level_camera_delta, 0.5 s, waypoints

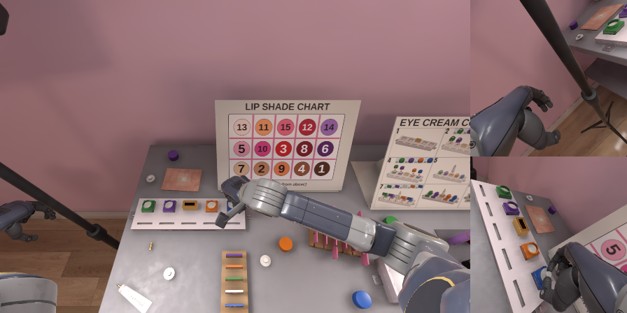R -6 623 292, 0 100 0, -57 0 82, 4, tips 17 32 107, 18 57 108, 6 44 68, -10 42 60, -22 40 55. L -557 619 218, 0 100 0, -20 0 -98, 45, tips 15 -17 124, 24 -77 126, 6 -77 125, -10 -41 66, -21 -39 59. Base. Head 0 53. Camera 662, 0 80 61, 100 0 0

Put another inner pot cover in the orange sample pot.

R512483478500493500508t500497499i499509500m500499505r500500502l501499503 L500500500500500500501t500500500m500501500l500500500 B500500500
